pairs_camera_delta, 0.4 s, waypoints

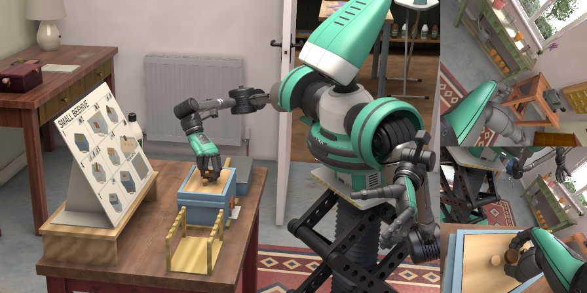R -38 91 2055, -4 94 32, 64 28 -72, 34, tips 15 22 124, 24 70 125, 6 72 125, -10 43 57, -22 41 52. L 313 144 1352, -92 28 -27, -39 -66 64, 96, tips 15 12 123, 21 -106 124, 4 -106 125, -13 -107 122, -28 -104 102. Base. Camera 952, 0 -93 -36

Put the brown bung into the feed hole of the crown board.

R: position x=+0 y=-7 z=-3 grip=+4 thumb thumb_x=+0 thumb_y=-2 thumb_z=+0 index index_x=+0 index_y=+4 index_z=+0 middle middle_x=+0 middle_y=+0 middle_z=+0 ring ring_x=+0 ring_y=-1 ring_z=+6 little little_x=+1 little_y=-2 little_z=+5 | L: position x=-1 y=+0 z=+0 | base forward=+0 left=+0 turn_left=+0.0
